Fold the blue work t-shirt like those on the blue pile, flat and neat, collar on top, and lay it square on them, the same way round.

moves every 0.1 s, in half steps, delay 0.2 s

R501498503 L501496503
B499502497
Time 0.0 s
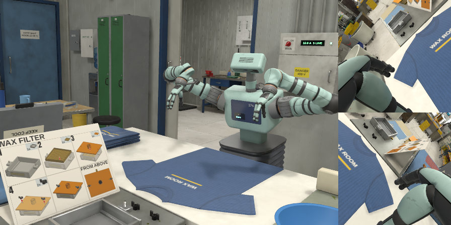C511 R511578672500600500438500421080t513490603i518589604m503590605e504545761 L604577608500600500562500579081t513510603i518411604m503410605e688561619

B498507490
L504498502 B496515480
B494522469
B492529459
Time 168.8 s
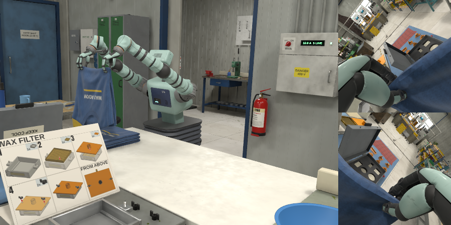C511 R371538747492599489435487425004t514531604i519548605m504548604e415535828 L414538708492599491566512574004t514469604i517452605m504452605e490536759

R504500511 L509500504499498497500e487498518
Rt501518493 L507500503e488498516
L504500506500500500500
hold
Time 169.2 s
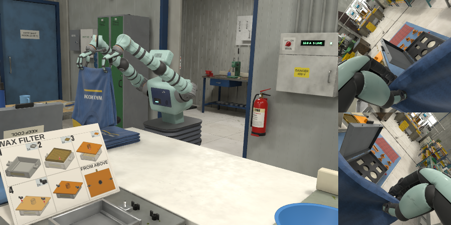C511 R371538747492599491435488425004t514531604i519548605m504548604e421534826 L415538708494600492566510575004t514469604i517452605m504452605e486534765

hold
hold
hold
hold
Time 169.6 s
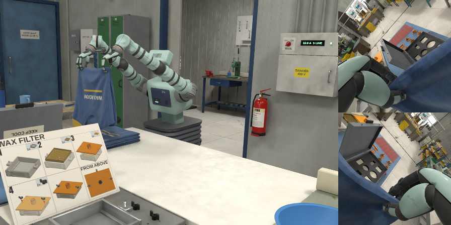C511 R371538747492599491435488425004t514531604i519548605m504548604e420534826 L415538708494600493566510575004t514469604i517452605m504452605e485534766

L506500505
hold
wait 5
R504498506499500502500e466510513 L505500504499500502500e511510476
R502498505497500503500e441516528 L505500504497500503500
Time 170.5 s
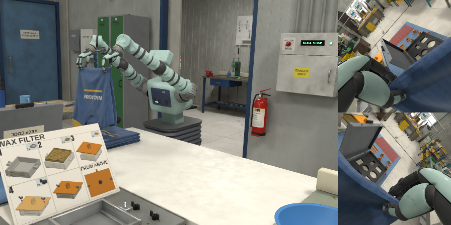C511 R371538747492599491434488425004t514531604i519548605m504548604e420534826 L415538708494600493566510575004t514469604i517452605m504452605e486534765

R500500504493500506500 L505498504494500504500
R500500504492500507500 L504498502492500507500
R501496503492500507500 L502496501491500509500
R500494500490498508500 L502496501489500510500
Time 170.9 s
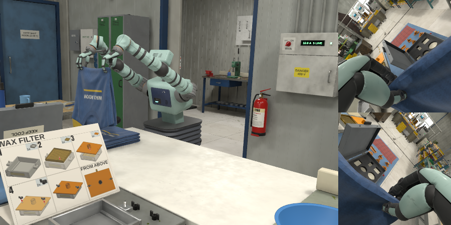C511 R370538747489599488435484426004t514531604i519548605m504549604e410536831 L415538708492599490565513575004t514469604i517452605m504452605e490536758

R499496497486498511500 L501496498485500513500
R497496497483500512500 L497496497485502513500
R495496496483500512500 L495496496487502514500
R494496495485500513500 L494498495486500516500
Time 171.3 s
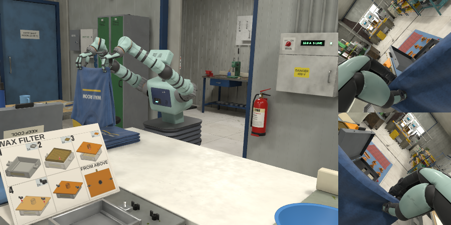C511 R369538746482596480436473428004t514531604i519548605m504549604e402538836 L414538707484597481563525573004t514469604i517452605m504452605e497540750

R493496492485500513500m500495498 L494496493484500515500t501482493
R495496491484498515500 L494496493485500513500
R493496492484498515500 L494496493484500515500
R490498493483500512500 L493498492484500515500i500513495
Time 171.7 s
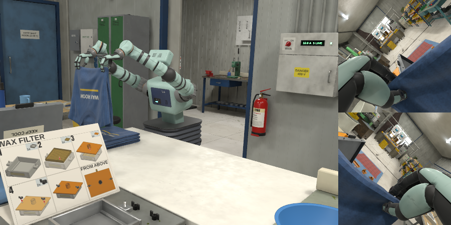C511 R367537743473591469440459432004t514531604i519548605m503549604e397541839 L412537705474592470560540569004t514469604i517452605m504452605e502543746

R491498491483500512500e490508507 L492500490484500515500
R492500490484500515500 L492500490483502514500t501482493
R492498490484500515500 L492498490483500512500
R490498489485500513500 L490496489485500513500m500506497
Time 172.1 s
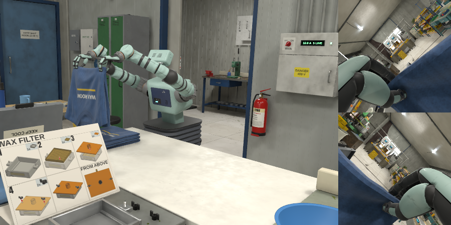C511 R365537740464583459445445437004t514532604i519548605m503549605e394543842 L409537702464584460555554564004t514468604i517452605m504452605e504546742

R488498488483500512500 L488500488484500515500
R486498487483500514500 L487500485484500515500
R486500487484500515500 L487498485484500515500
R487500485485500513500 L487500485483500514500e490514498
